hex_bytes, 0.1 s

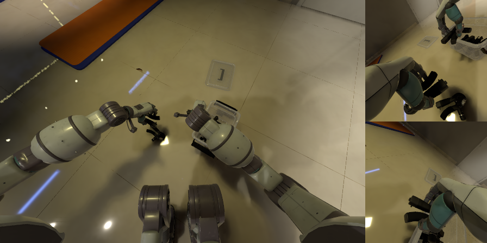R 84 686 310, 0 100 1, 35 -1 94, 52, tips 21 17 153, 29 89 154, 5 89 155. L -204 689 293, -1 100 -1, -60 -1 -80, 53, tips 22 -19 153, 30 -95 154, 6 -90 155. Base. Head 0 69. Camera 917, 0 93 36, 100 0 0

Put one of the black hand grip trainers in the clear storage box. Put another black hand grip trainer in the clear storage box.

800800800800800800B02800800800800800800800800800800800800800800800ADE80080080080080080080080080079E7EC772800800
